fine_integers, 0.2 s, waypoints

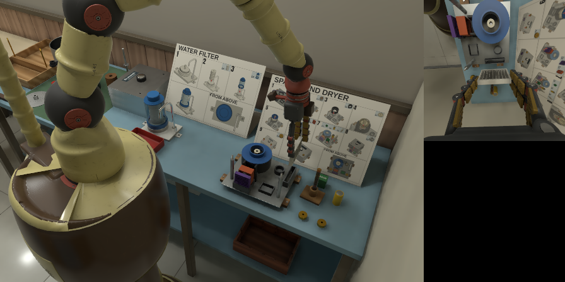R 563 -300 196, 3 -13 -99, 98 20 0, 79. Base. Camera -236 -666 969, 55 50 -67, 67 -75 -2
56343,-29993,19552,19204,23513,-1189,7855,0,0,0

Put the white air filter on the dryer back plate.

56391,-29649,13601,19849,22936,-1222,6831,-5,63,2
